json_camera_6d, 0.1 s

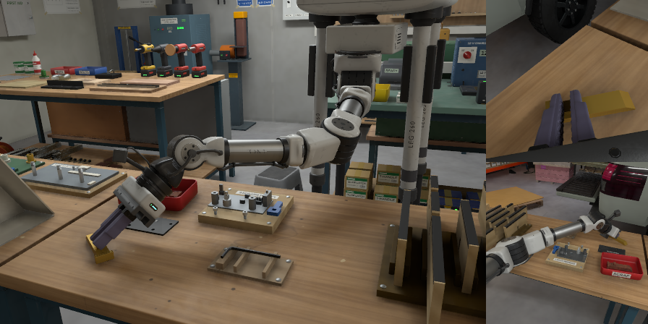R -258 140 755, -67 71 -21, -53 -26 80, 10. Base. Camera 404, -4 -94 -33
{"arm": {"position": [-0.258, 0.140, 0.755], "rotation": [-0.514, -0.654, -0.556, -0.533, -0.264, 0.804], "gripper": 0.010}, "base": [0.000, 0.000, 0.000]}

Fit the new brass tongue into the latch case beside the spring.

{"arm": {"position": [-0.255, 0.117, 0.750], "rotation": [-0.511, -0.652, -0.560, -0.541, -0.262, 0.799], "gripper": 0.000}, "base": [0.000, 0.000, 0.000]}
